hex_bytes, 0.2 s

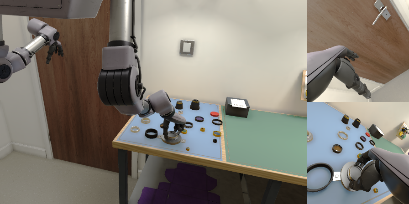R 108 516 825, -1 100 -1, 74 1 67, 52, tips 15 13 124, 23 79 125, 5 80 125, -12 42 56, -28 39 51. L -545 273 1188, -25 94 24, -23 18 -96, 96, tips 15 12 123, 26 -105 124, 5 -106 125, -16 -106 122, -40 -102 103. Base. Camera 544, 2 40 92, 100 -5 0

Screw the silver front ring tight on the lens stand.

7F88067F98077FFD219E8800800800800800800800800800800800800800800800800800800800800800000800800800800800800800800800800800800800800800800800800
